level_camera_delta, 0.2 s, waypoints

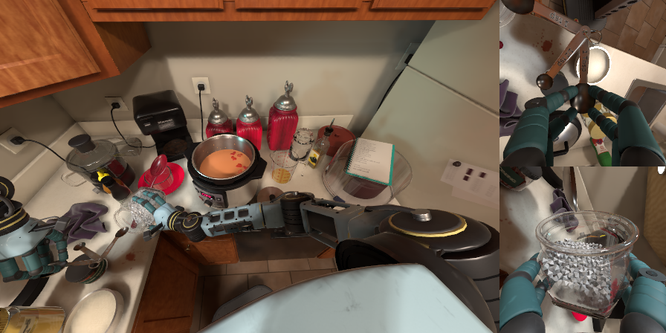R -358 547 265, -90 25 36, -8 -91 41, 104, tips 18 -59 132, 19 61 131, -19 58 132, -19 -57 131. L -486 464 83, 3 94 -35, 31 -34 -89, 13, tips 19 15 131, 19 -14 131, -19 -16 131, -19 16 131. Base. Head -25 49. Camera 678, 0 76 65, 100 0 0

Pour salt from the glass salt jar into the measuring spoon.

R501498499501500501485t500526504i500448497m500451496r500548496 L501499499500500500487t499489496i500518492m500519492r500481492 B500500500
